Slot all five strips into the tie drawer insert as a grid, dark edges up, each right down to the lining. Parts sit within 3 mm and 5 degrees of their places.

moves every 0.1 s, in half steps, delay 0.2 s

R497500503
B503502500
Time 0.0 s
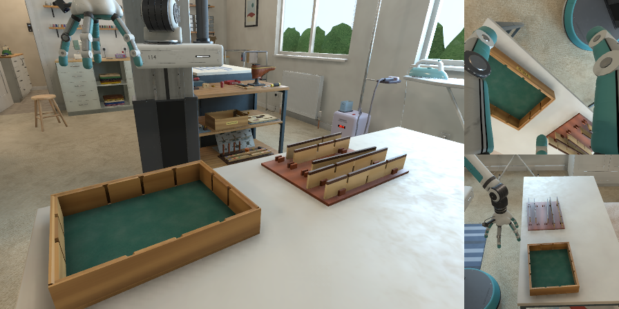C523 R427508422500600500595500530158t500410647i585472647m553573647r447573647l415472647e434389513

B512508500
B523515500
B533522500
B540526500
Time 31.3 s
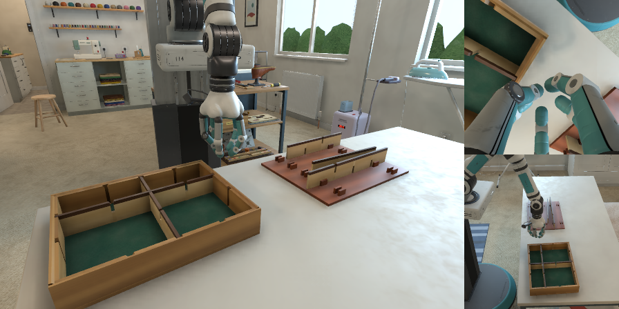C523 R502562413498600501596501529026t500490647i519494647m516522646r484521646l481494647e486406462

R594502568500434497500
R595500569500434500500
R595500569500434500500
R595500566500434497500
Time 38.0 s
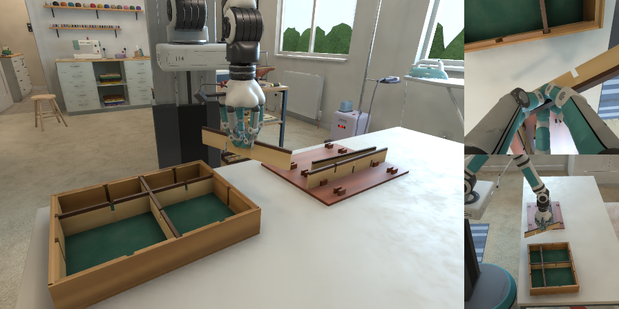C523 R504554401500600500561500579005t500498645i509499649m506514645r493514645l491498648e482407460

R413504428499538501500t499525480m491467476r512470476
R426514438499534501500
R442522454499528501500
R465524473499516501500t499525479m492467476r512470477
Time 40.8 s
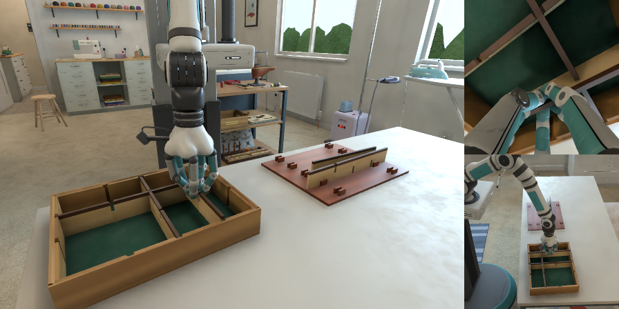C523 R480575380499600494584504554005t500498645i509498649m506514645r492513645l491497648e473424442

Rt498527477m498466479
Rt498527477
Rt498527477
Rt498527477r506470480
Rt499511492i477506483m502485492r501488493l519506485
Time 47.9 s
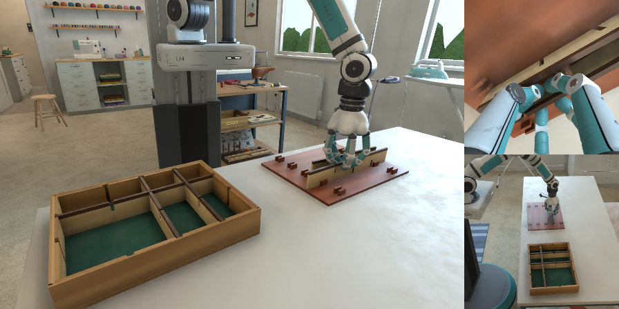C523 R580576420500600500550500413021t500493647i517494647m514520646r486520647l483494647e526434466

Ri495501500m497496500r503496500l505502500
Rt500501500i495501500m497496500r503496500l505502500
Ri494502499m498498500r503496500l506502499
Ri493502499m500501500r500500499l507502499
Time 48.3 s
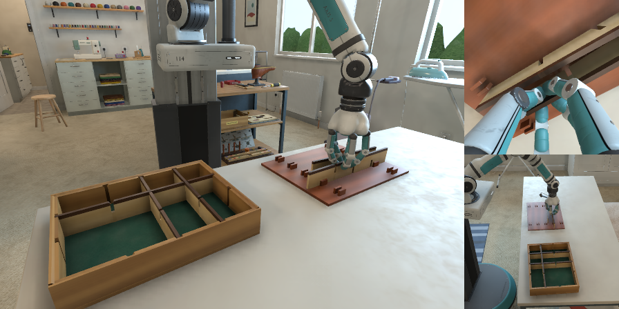C523 R580576420500600500550500413013t500495647i514496648m512516647r489516647l487496648e526434466

Ri493502499l509503500
Ri491503500m501500499r499500499l510503500
Rt500506496i486505495m495492496r505493496l514505494
R497498503t500517489i475508481m487481487r513481487l526508479
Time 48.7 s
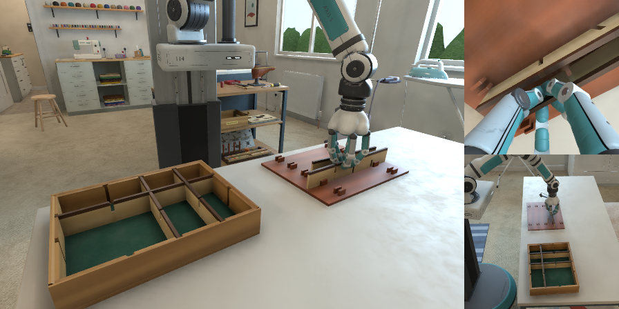C523 R580576420500600500550500413014t500495648i512496650m512517647r489517647l488496651e526434466

R497490503t500525481i464511466m480472476r520472476l536511464
R499478501t500526479i462511462m481471473r519471474l538512461
R499460501i463511465m484471475r516471475l537511464
R499442501t500524481i464510466l537510465
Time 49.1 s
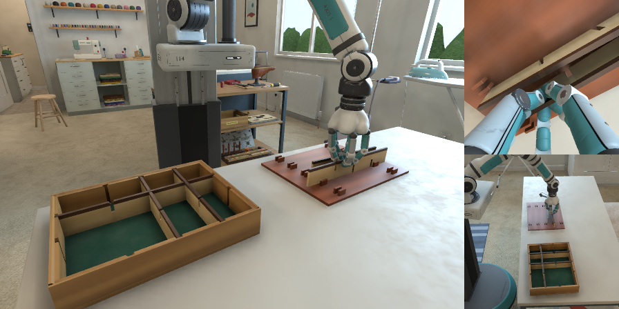C523 R580574420500600500550500413006t500499645i509498648m507515645r494515644l491498648e525432467

R497428503r514470476
R493422501m485470475
R473426490
R448436476
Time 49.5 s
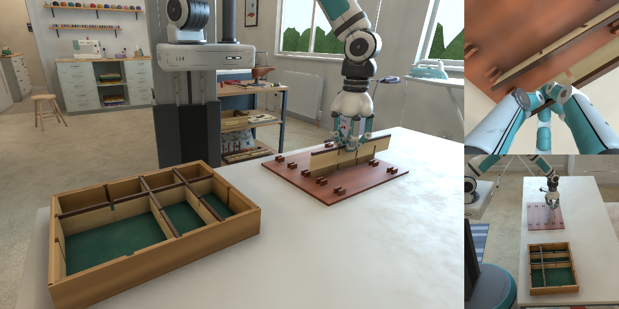C523 R580560420500600500550500413005t500499645i509498648m507515645r494515644l491499648e521423470

R419458462
R399478454m486469475r513469476
R392494449501500499500
R392498449
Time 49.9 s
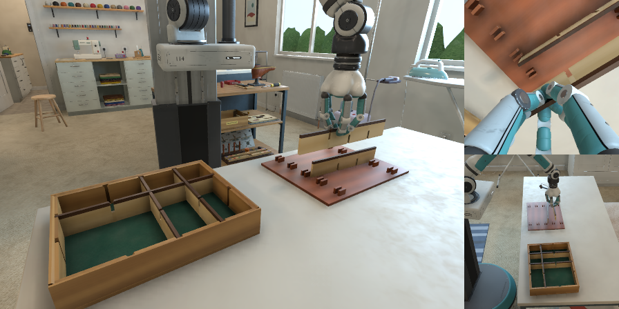C523 R565550413500600500550500413005t500499645i509498648m507514645r494514644l491499648e510414469

R391500451
R391500451
R391500451
R391500448t500524480m487469475r511469476
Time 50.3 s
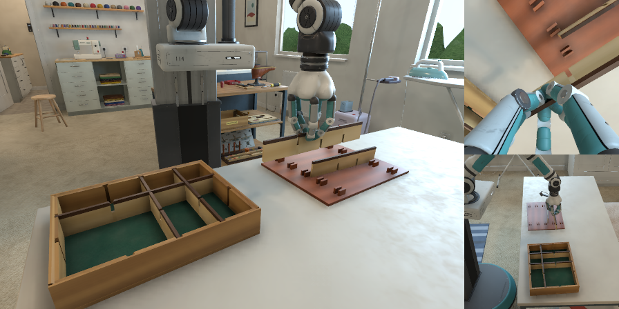C523 R542550401501600501550500413005t500499645i509498648m507514645r494514644l491498648e499411464

R391500448500498500500
R392500449
R392500449
R392500449m488469476r511469477
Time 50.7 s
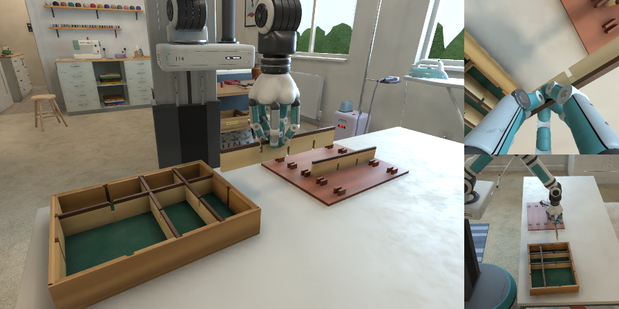C523 R519550390501600501551500414005t500499645i509498648m507514645r494514644l491498648e489411458

R391500451
R391498451
R392500449t500525480m489469476r510469477
R392500449499500499500
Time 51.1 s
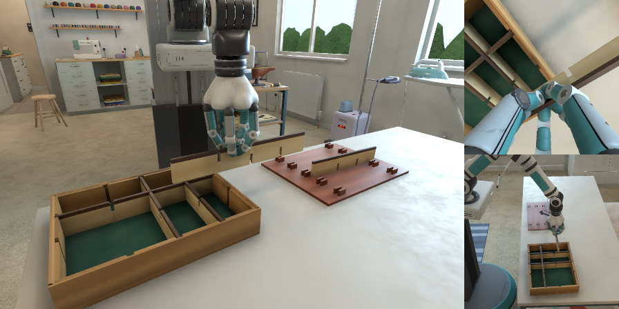C523 R497550379501600501551500414005t500499645i509498648m507514645r494514644l491498648e478413453

R392500449
R392500449m489469477r509468478
R394506451
R398516455
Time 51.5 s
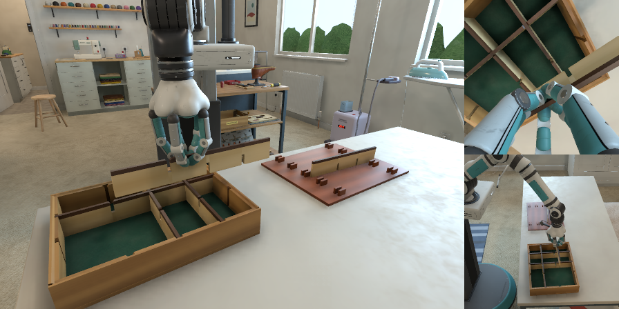C523 R474550367502600501551500414005t500499645i509498648m507514645r494514644l491498648e467417448

R424532466
R452542480m490469477r508468477
R479538493
R494524500
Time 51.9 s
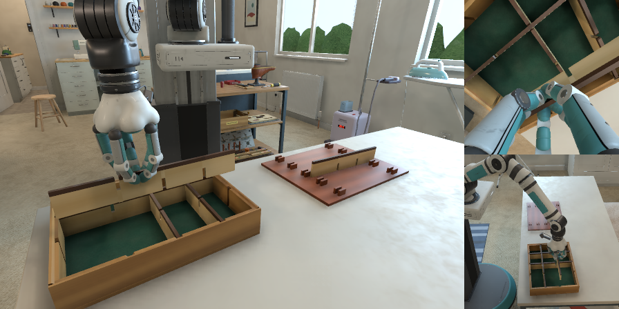C523 R457556359502600501551500414005t500499645i509498648m507514645r494514645l491498648e459425441

R501512504
R501504504t501526479m491469477r507468478
hold
hold
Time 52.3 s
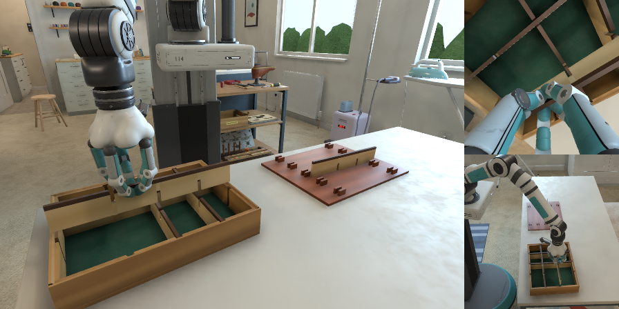C523 R456559358502600501551500414005t500499645i509498648m507514645r494514645l491498648e459427440

R500504503503500500500m492469478
R500508503504500501500
R500512503
R500514503t501526478r506468478
R499516504
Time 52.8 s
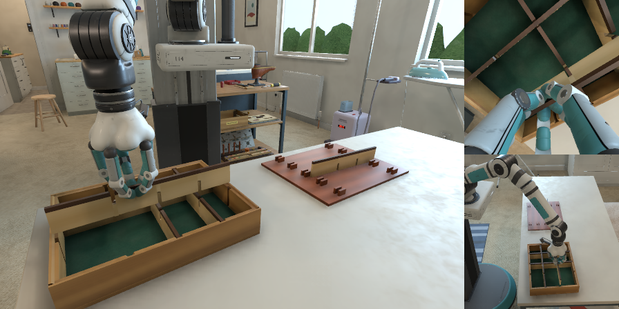C523 R457561358501600503551502414005t500499645i509498648m507514645r494514645l491498648e459429439

R499518504
R499520501m493469479r505468479
R499522501
R499524504
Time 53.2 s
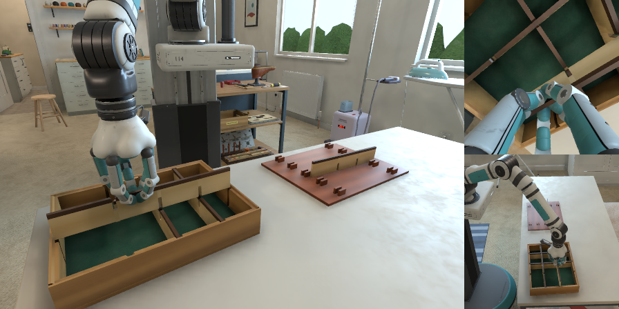C523 R457564359501600503551502414005t500499645i509498648m507514645r493514645l491498648e459432438

R497526503
R499528501
R500528503
R499526504t501526478m494469479r504468479
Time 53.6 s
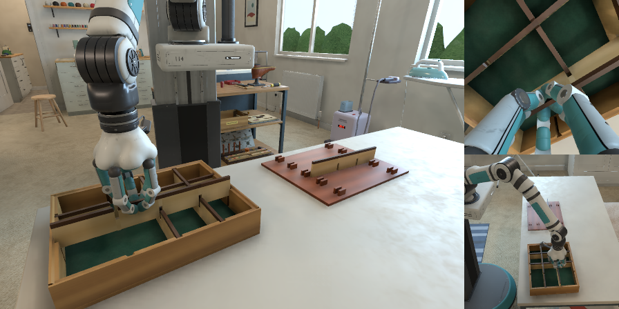C523 R457570359501600503551502414005t500499645i509498648m508514645r493514645l491498648e459435436

R499524504
R499520504
R500514503
Rt501527478m495468479r503468480
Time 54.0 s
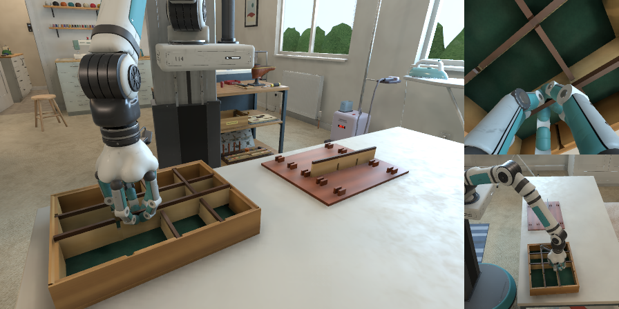C523 R456575359501600503551502414005t500499645i509498648m507514645r493514645l491498648e459439434

R500502503
hold
hold
Rt500496500i502498499m504505500r496505500l499499498
Rt500495501i506497501l494497501
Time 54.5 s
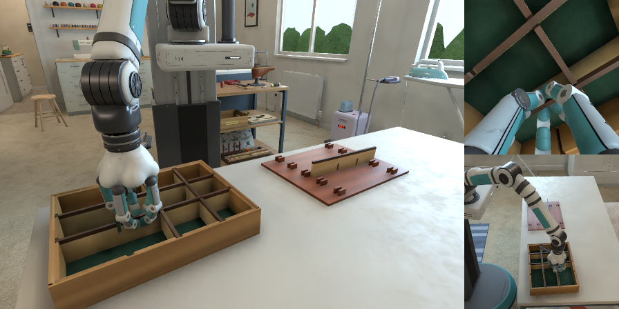C523 R457576358501600503551502414005t500499645i509498648m508514645r493514645l491498648e459439434

Rt500494501i506497501m504505500r496505500l494497501
Rt500499500i506498500m505505499r495505499l494497500
Rt500499501i507498500m505506500r495506500l493498500
Rt500499501i505498500m504504502r495504502
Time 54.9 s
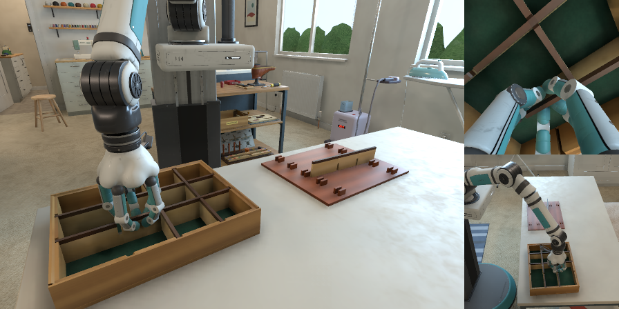C523 R457576358501600503551502414018t500494645i516495649m512519644r489519644l484495649e459439434

Rt500497501i501500498m502501502r497501502l498500498
Rl501500498
Ri500500498
Rt500499500
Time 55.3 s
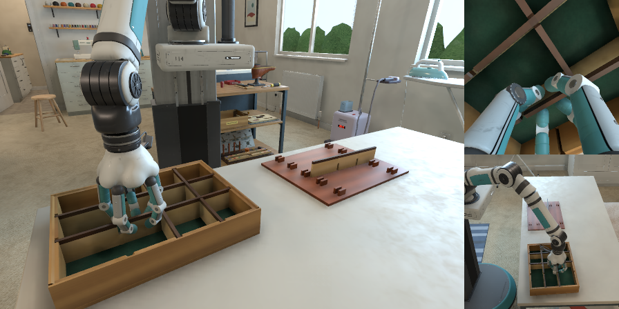C523 R457576358501600503551502414026t500492646i519494646m515522646r484522646l481494647e459439434

Ri501500500
Ri501500501
Ri502499502
Ri502499502
Ri502499502
R501502504
hold
Ri501500500r500500501
Ri501501499
Ri502501498
R500496503
R500486503500500500500i504501500
R500470503i506500501
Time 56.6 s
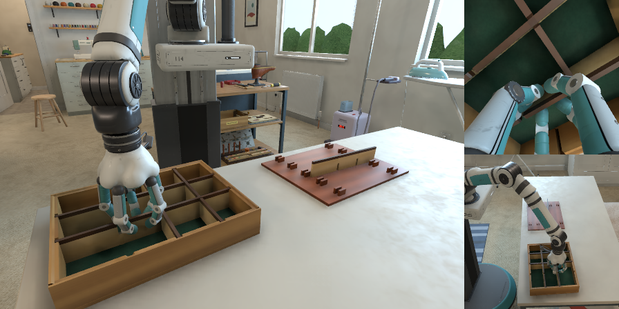C523 R457576359501600503551502414026t500491646i518494645m515522646r484522647l481494647e459439434

R500454503i502500502
R514444511i499499501m500499501r500499500
R540442528i497499501
R568454542t500499500i497500500
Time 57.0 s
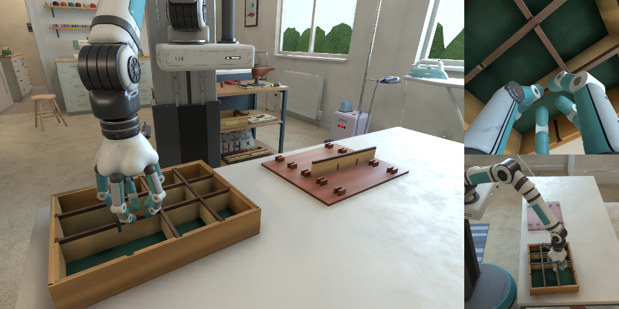C523 R458568359501600503551502414026t500491646i522494647m515522646r484522647l481494647e460433437

R589474552500502500500
R598492558
R599498559
R598500560500502500500
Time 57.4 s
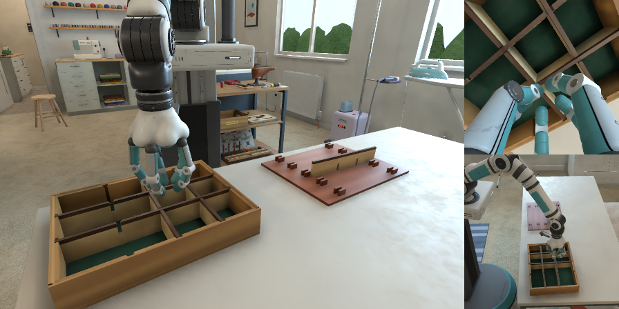C523 R475561369501600503550502413025t500490646i519494647m515521647r484521647l481494647e469423443

R598500560
R598502560
R598500560499502499500
R598500560
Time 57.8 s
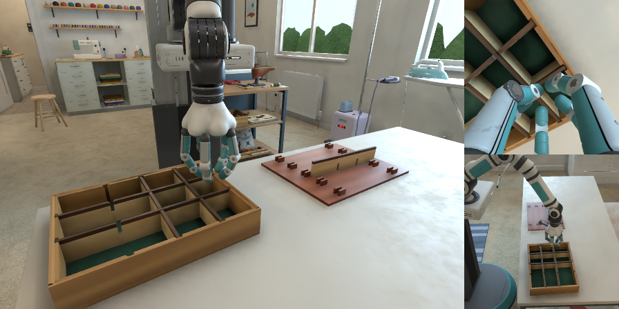C523 R497561381500600502549502413025t500490646i519494647m515521647r484521647l481494647e480418449

R596500559
R596502559500502500500
R598500558
R599500559
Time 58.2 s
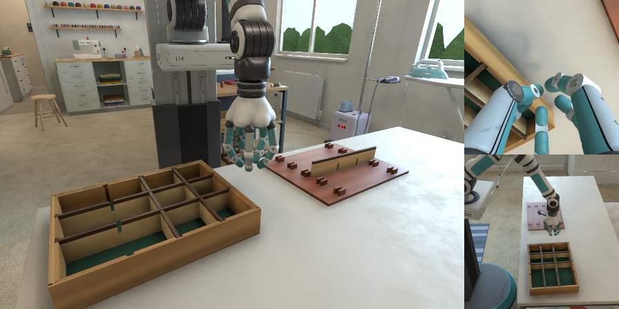C523 R518561394500600501548501412025t500490646i519494647m515521647r484521647l481494647e491415455

R596500559501502499500
R595500560
R596500559499502499500
R596500559499502499500
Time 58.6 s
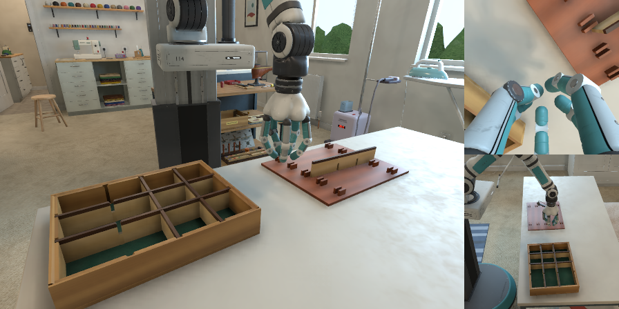C523 R539561406500600502547502412025t500490646i519494647m515521647r484521647l481494647e502415461

R596500559
R596500559500502500500
R596500559
R598500558499502499500
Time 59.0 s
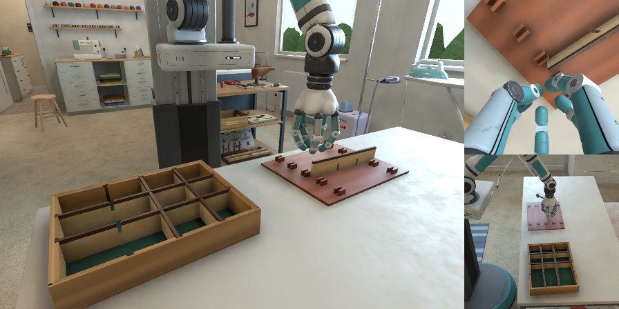C523 R561561419500600501545501411025t500490646i519494647m515521647r484521647l481494647e513417468

R596502559
R589506555500502497500
R578514549501502499500
R555518535
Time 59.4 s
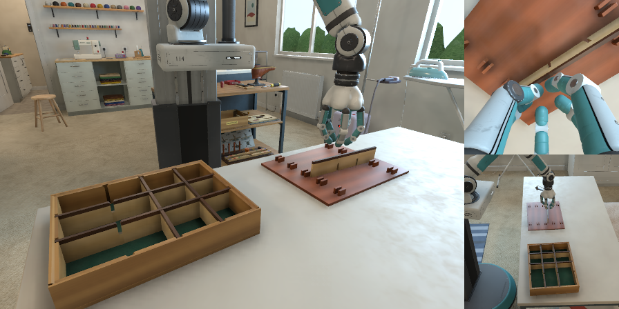C523 R582562430500600500544500410025t500490646i519494647m515521647r484521647l481494647e523422474

R528520520
R506514508
R499506504
hold
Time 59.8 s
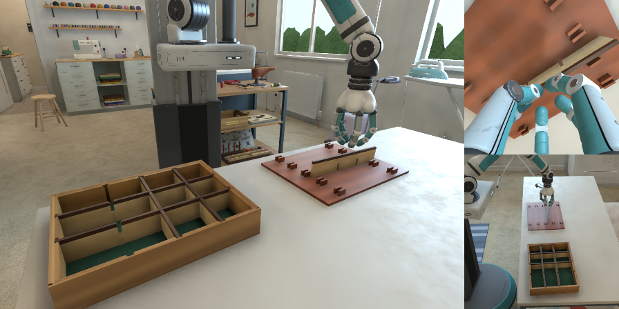C523 R590566435500600501544501410025t500490646i519494647m515521647r484521647l481494647e528427476

hold
hold
R499508501
R497518503497502500500
R496526501
